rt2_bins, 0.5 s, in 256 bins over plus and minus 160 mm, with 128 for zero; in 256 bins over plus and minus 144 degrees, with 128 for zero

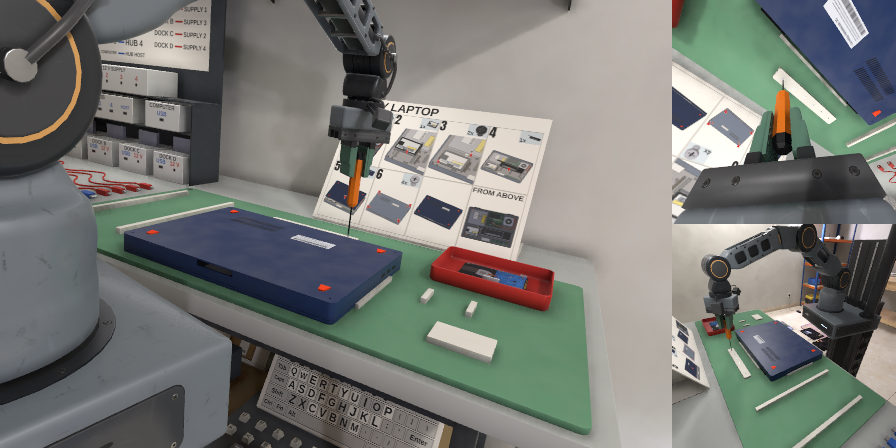R 640 132 142, 0 1 -100, -89 45 0, 18. Base. Camera -9 -317 257, 78 57 -27, 61 -78 12

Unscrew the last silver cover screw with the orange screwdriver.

0 128 129 131 128 128 128 232 128 128 128
